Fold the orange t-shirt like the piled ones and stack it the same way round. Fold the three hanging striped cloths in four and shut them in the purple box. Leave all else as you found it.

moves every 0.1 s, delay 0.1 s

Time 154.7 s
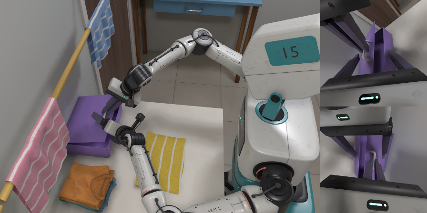C548 R448727450442581507419442511008e543674495 L447737448449546573571570505112e509707329

hold
R499501500501500499500
hold
hold
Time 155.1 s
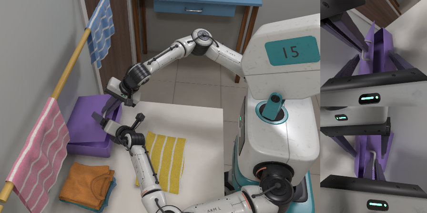C548 R447727451443582507419443511008e542674494 L447737448449546573571570505112e509707329

L488498497
L492497496
L497497495
L502496494
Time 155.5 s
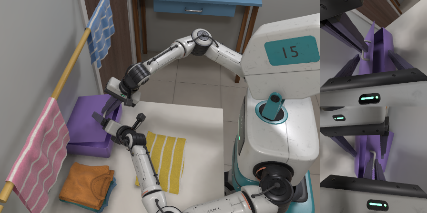C548 R448727450444582507418443511008e542674494 L448737448447545572569572506111e510709328

L507495492
L513493489
L514490483
L514487478
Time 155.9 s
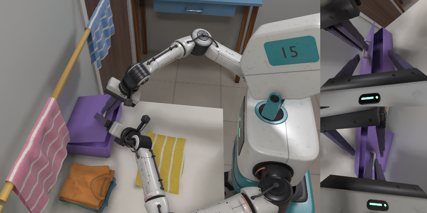C548 R447727450444582507418443511008e542674494 L452734443445542572567574508110e512710322

L516484475
L518483474
L520485475e512489474
L521488476e513488475
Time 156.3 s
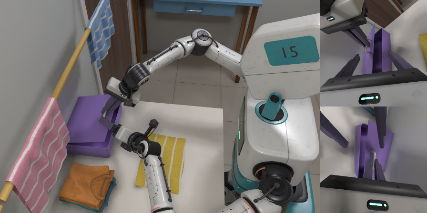C548 R448727450444582507418443511008e542674494 L459727432444542572566574508110e517706310

R500500500 L522494479498499505500
R502500500e502496501 L522499484497498510460
R505500500e503495503 L521500488497497512460
R509500499e503498505 L519500490496497512460
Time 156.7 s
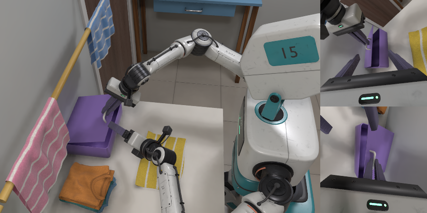C548 R448727450444582507419443511008e543673495 L469725423439538569558581507110e521707302

R512500499e504497506 L515500493495497512500
R515500498e506495507 L511501495494497512460
R517499498e506496508 L510502496493496512460
R518499498e506496508 L509502497493496513460
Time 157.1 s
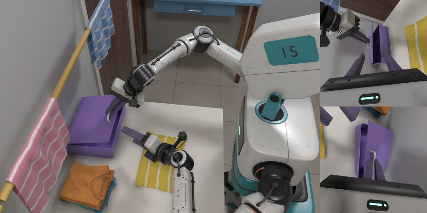C548 R453727450443582507419443511008e545671498 L475725420429531563542591502069e521710303

R517499498e506495507 L508502497493496513460
R516499498e506495506 L506503497493496512462
R515500498501499499500e505496505 L504503499494497512500
R513500499e504497505 L503503500494497511500
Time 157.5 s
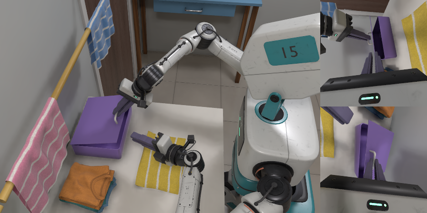C548 R461727449443582507419443511008e548670501 L479726419419521555521598494000e519714308

R510500499e504497504 L502502499496498507500
R507500499
R504500499
hold
